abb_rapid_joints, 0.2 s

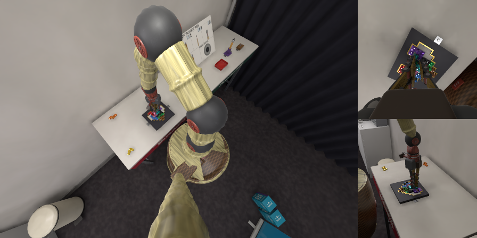R joints 2 7 39 113 1 21 52, 437 -12 54, 0 0 -100, -82 -58 0, 11. Torso joints 246. Camera 17 153 892, 27 -25 -93, -69 -73 0
MoveAbsJ [1.9,7.1,39.1,112.9,0.6,20.9,52.3], vmax, fine, tool0;
g_MoveTo 10.6;
Set_torso [246.2];

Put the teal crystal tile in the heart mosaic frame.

MoveAbsJ [2.0,7.6,39.3,112.6,0.7,20.6,52.2], vmax, fine, tool0;
g_MoveTo 0.0;
